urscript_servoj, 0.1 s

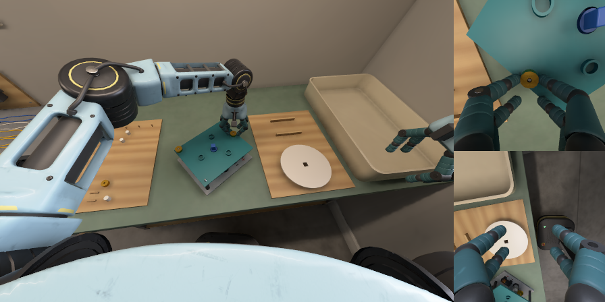R joints 130 102 -104 124 -82 115 24, 315 -422 1038, 0 -1 -100, -100 -1 0, 63, tips 19 -40 131, 19 40 131, -19 40 131, -19 -40 131. L joints 97 5 -108 66 -76 77 147, 527 -7 896, 1 1 -100, 3 100 1, 23, tips 18 19 131, 19 -20 131, -19 -20 131, -19 20 131. Torso joints 664. Base. Camera 124 1 1351, 55 3 -84, 4 -100 0
servoj([2.2705, 1.7777, -1.8195, 2.1696, -1.4383, 2.0086, 0.4260]) # right
rq_move(110) # right
set_thumb([0.019, -0.040, 0.131]) # right
set_index([0.019, 0.040, 0.131]) # right
set_middle([-0.019, 0.040, 0.131]) # right
set_ring([-0.019, -0.040, 0.131]) # right
servoj([1.7004, 0.0840, -1.8912, 1.1525, -1.3317, 1.3440, 2.5661]) # left
rq_move(203) # left
set_thumb([0.018, 0.019, 0.131]) # left
set_index([0.019, -0.020, 0.131]) # left
set_middle([-0.019, -0.020, 0.131]) # left
set_ring([-0.019, 0.020, 0.131]) # left
set_torso([0.664])
set_base([0.000, 0.000, 0.0000])

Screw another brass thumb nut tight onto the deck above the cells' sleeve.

servoj([2.2703, 1.7772, -1.8199, 2.1686, -1.4387, 2.0082, 0.4254]) # right
rq_move(108) # right
set_thumb([0.019, -0.041, 0.131]) # right
set_middle([-0.019, 0.041, 0.131]) # right
servoj([1.7111, 0.0973, -1.9091, 1.1661, -1.3165, 1.3366, 2.8886]) # left
rq_move(239) # left
set_thumb([0.018, 0.017, 0.131]) # left
set_index([0.019, -0.016, 0.131]) # left
set_middle([-0.019, -0.017, 0.131]) # left
set_ring([-0.019, 0.018, 0.131]) # left
